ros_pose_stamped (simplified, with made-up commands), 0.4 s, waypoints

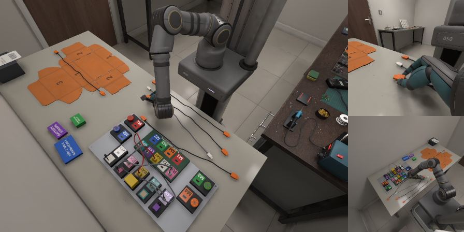R 367 -104 10, 14 -70 -70, -96 -26 6, 4, tips 15 27 104, 13 51 106, 6 37 56. Base. Camera 747 357 696, -45 -36 -82, -67 74 5
pose: {position: {x: 0.3674, y: -0.1037, z: 0.0105}, orientation: {x: 0.738, y: -0.553, z: 0.289, w: 0.255}}
gripper: {position: 0.0037}
thumb: {thumb_x: 0.0153, thumb_y: 0.0274, thumb_z: 0.1043}
index: {index_x: 0.0129, index_y: 0.0509, index_z: 0.1057}
middle: {middle_x: 0.0058, middle_y: 0.0366, middle_z: 0.0556}
base: {forward: 0.0000, left: 0.0000, turn_left: 0.000}

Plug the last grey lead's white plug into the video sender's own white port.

pose: {position: {x: 0.3421, y: -0.1036, z: 0.0351}, orientation: {x: 0.699, y: -0.604, z: 0.271, w: 0.271}}
gripper: {position: 0.0000}
thumb: {thumb_x: 0.0142, thumb_y: 0.0383, thumb_z: 0.1013}
index: {index_x: 0.0149, index_y: 0.0378, index_z: 0.1016}
middle: {middle_x: 0.0058, middle_y: 0.0376, middle_z: 0.0528}
base: {forward: 0.0000, left: 0.0001, turn_left: 0.000}
